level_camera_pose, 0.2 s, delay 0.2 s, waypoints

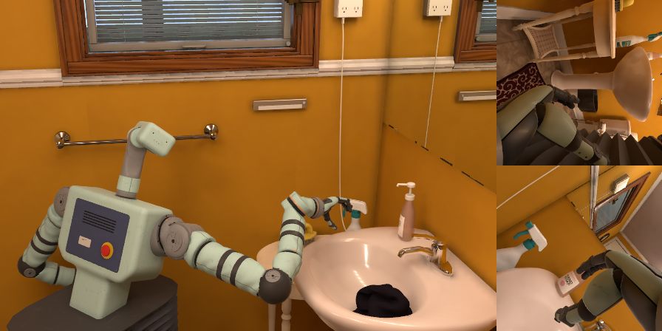R 296 756 1600, 58 79 21, 60 -59 54, 61, tips 13 3 104, 18 76 105, 4 76 105. L -341 1095 1687, 55 -41 -73, -76 -61 -23, 81, tips 13 10 103, 18 -89 104, 3 -90 105. Camera 1700, 0 34 94, 100 0 0
R574689650558579521560441554061t500500500i500500500m500500500 L415774672555459427424439477081t500500500i500500500m500500500

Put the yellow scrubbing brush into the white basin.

R558688685563564544527429566061i500501500
